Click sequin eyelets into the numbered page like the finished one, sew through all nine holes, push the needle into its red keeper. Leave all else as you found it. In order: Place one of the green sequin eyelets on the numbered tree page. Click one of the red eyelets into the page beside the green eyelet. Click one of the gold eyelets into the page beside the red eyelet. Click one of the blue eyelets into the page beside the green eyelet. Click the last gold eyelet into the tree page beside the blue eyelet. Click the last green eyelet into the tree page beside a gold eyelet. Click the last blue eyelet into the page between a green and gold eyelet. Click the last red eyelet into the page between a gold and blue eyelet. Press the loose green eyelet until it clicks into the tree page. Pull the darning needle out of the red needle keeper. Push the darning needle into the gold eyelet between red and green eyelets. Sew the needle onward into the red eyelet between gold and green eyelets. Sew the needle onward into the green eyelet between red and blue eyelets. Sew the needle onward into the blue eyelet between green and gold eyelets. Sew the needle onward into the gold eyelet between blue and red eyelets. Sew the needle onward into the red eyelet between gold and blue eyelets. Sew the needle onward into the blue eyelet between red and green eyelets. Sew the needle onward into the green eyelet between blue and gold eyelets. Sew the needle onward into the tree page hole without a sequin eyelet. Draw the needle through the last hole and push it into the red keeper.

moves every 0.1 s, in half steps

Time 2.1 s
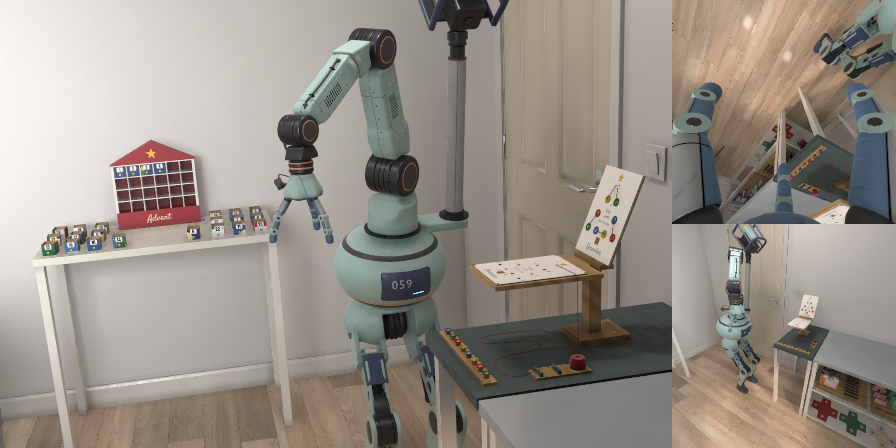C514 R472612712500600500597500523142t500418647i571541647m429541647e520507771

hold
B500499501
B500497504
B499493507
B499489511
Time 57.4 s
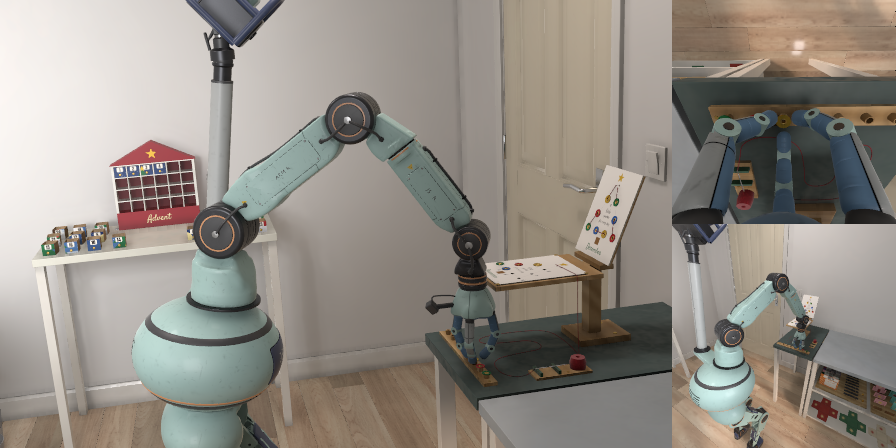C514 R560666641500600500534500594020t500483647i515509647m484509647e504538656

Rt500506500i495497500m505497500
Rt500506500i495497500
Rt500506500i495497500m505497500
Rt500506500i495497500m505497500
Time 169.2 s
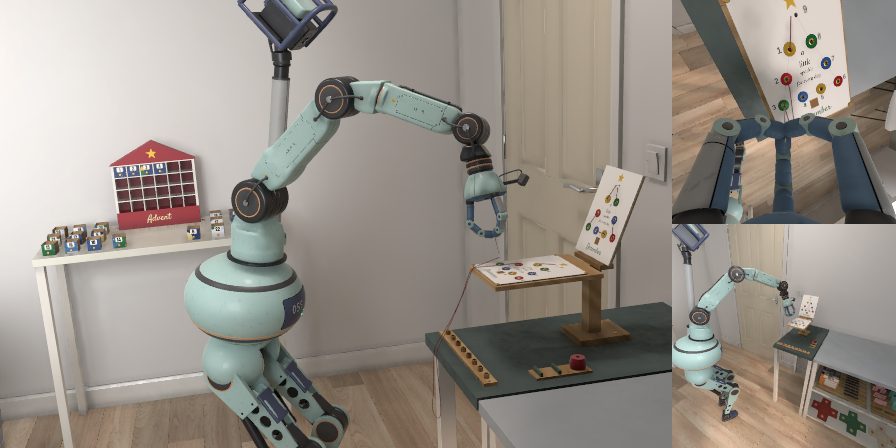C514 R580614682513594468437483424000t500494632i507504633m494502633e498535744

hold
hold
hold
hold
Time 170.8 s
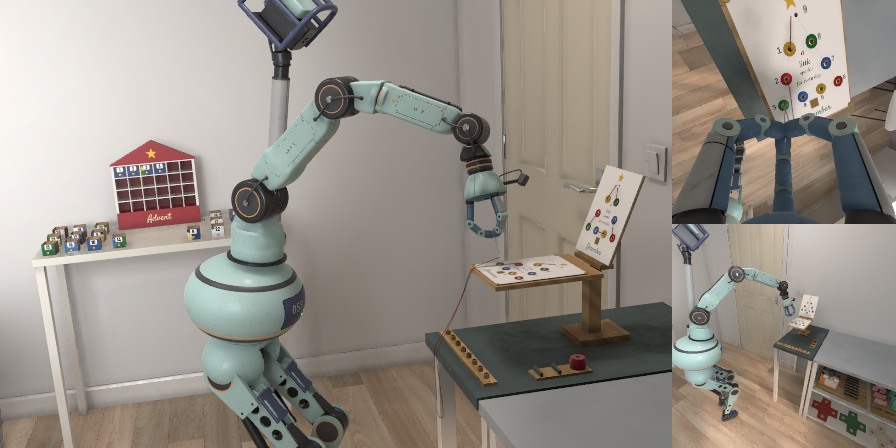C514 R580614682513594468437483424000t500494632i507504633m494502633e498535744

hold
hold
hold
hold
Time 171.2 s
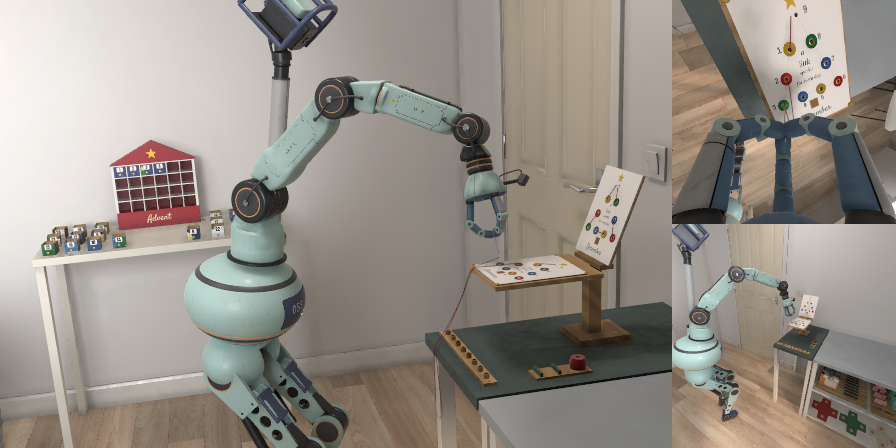C514 R580614682513594468437483424000t500494632i507504633m494502633e498535744

R498510499
R498518496
R498518496
R500512497
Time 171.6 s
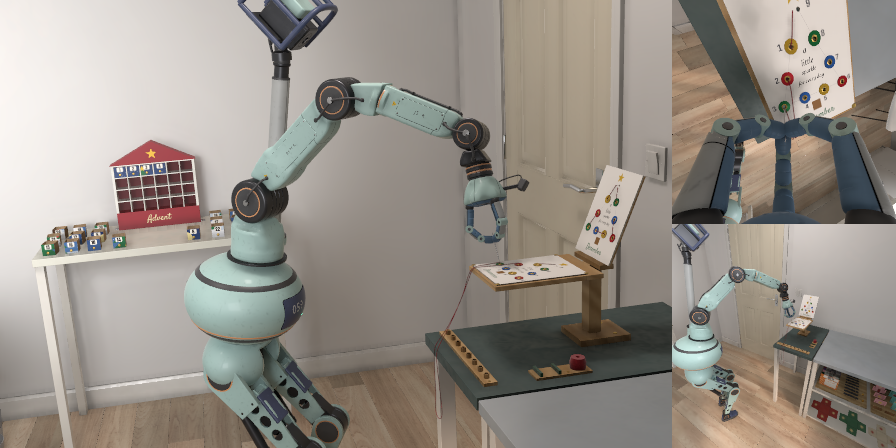C514 R580617681513594468437483424000t500494632i507504633m494502633e498535743

R501508498
R503508497499500502500
R503508497497502503500
R504510498497502503500
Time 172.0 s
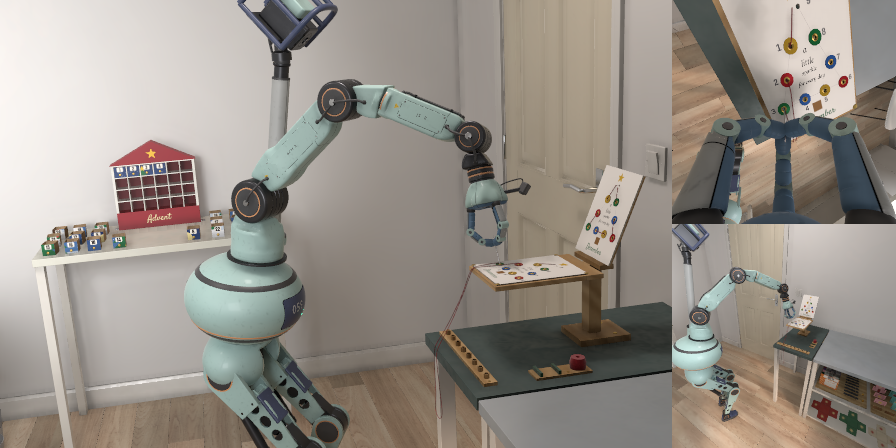C514 R581619681512594467437481425000t500494632i507504633m494502633e499537743

R503510500496502502500
R503510500494502501500
R501512498493500499500
R500512497491500498500
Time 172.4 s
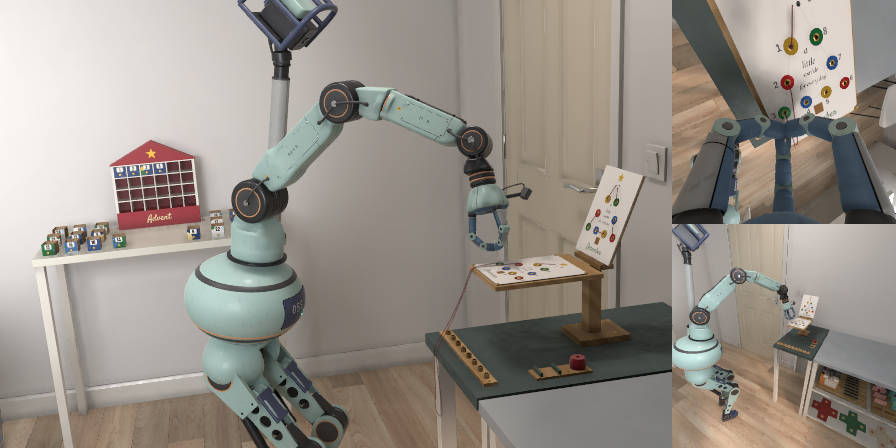C514 R581621680511592463437478426000t500494632i507504633m494502633e501537743

R500512497490500497500
R501512498490500497500
R500512500491500495500
R500510500491500495500
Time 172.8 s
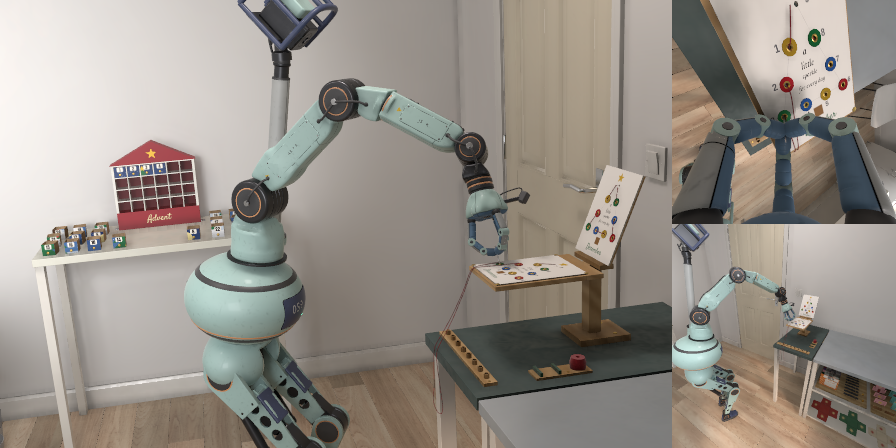C514 R581624680514589456436475428000t500494632i507504633m494502633e500536744

R500508500491500498500
R500506503491500498500
R500502503493500496500
R499500502493500496500
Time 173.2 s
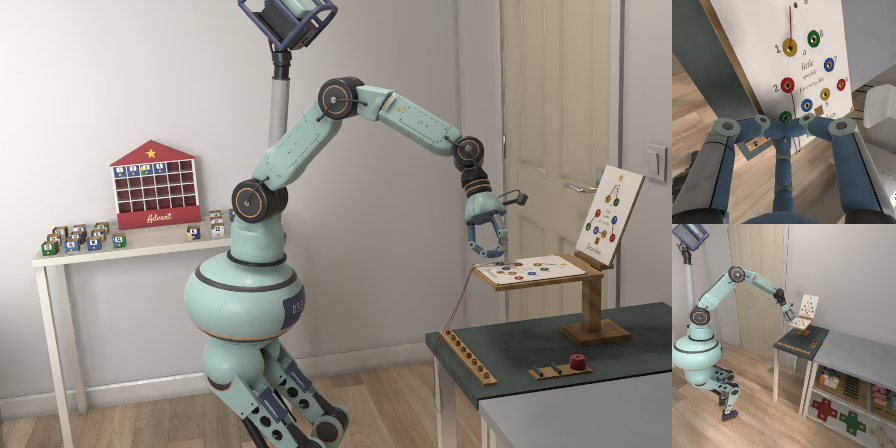C514 R581625680516585451435472429000t500494632i507504633m494502633e500535746

R500500500493500496500
R499502502493500496500
R499502502491500498500
R499502502493500499500
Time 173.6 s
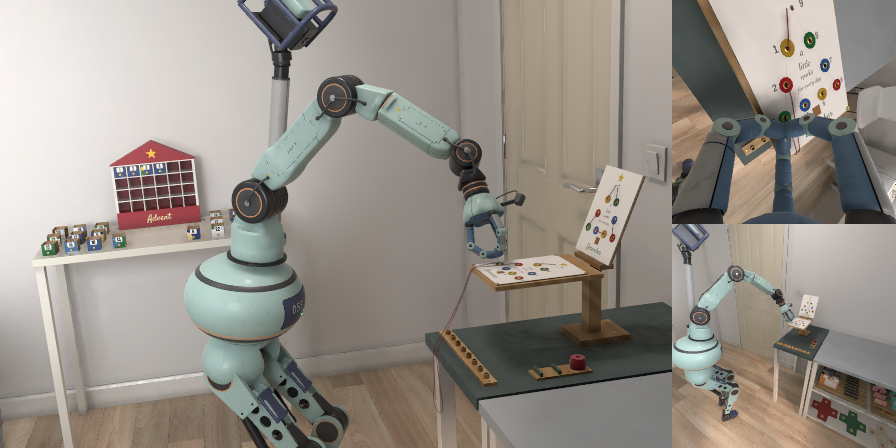C514 R581625680518582446435469431000t500494632i507504633m494502633e499534747

R500502500494500498500
R500502500493500496500
R499502502493500496500
R500502503493500496500
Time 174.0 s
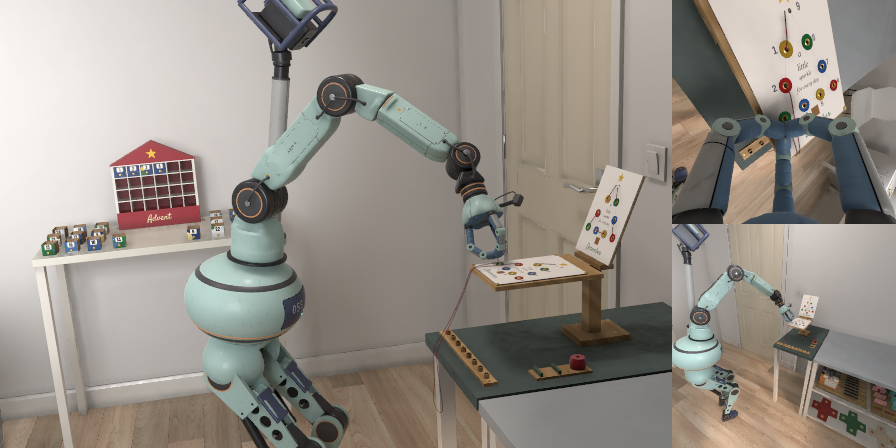C514 R581625680520579442434467433000t500494632i507504633m494502633e499534748

R499502502494500498500
R500500500496500499500
R500500500
hold
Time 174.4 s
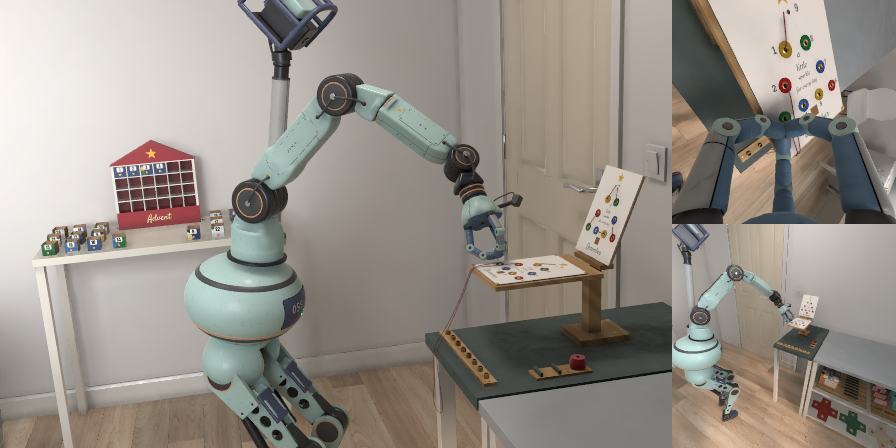C514 R581626680521577440433466434000t500494632i507504633m494502633e499533749

hold
hold
hold
R499500502t500505496i492496494m509496494
Rt500502499i497498498m503498498
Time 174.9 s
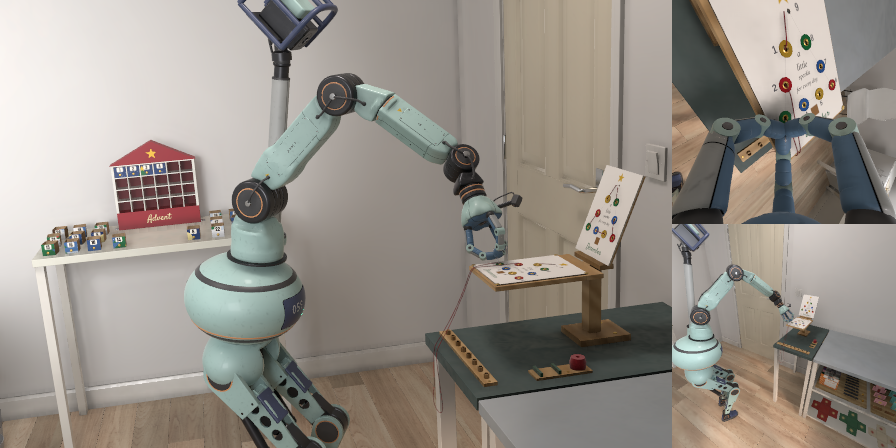C514 R581626680521577440433466434000t500494632i507504633m494502633e499533749

Rt500499500i501500500m499501500
Rt500497500i503502500m497502500
Rt500494500i504503500m495503500
Rt500491500i506504500m493504500
